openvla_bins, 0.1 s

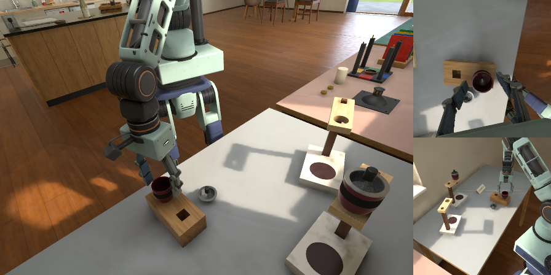R -116 119 575, 6 79 62, -88 -24 40, 80. Base. Camera 1342, -7 -79 -61

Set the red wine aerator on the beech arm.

128 130 129 128 129 129 74 128 128 128
